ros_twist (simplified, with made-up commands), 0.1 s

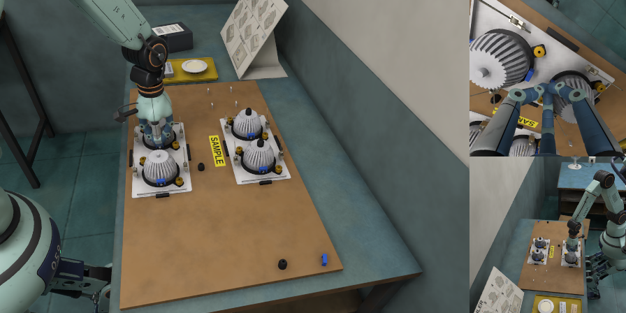R 300 221 58, 0 -1 -100, 2 100 -1, 0, tips 0 -7 147, 7 4 147, -7 4 147. Base. Camera 332 -469 637, 18 70 -69, 98 -21 4

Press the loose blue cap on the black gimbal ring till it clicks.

twist: {linear: {x: 0.000, y: 0.001, z: -0.038}, angular: {x: 0.00, y: 0.00, z: -0.04}}
gripper: {position: 0.000}
thumb: {thumb_x: 0.000, thumb_y: 0.000, thumb_z: 0.000}
index: {index_x: 0.000, index_y: 0.000, index_z: 0.000}
middle: {middle_x: 0.000, middle_y: 0.000, middle_z: 0.000}
cmd_vel: {linear: {x: 0.000, y: 0.000}, angular: {z: 0.00}}
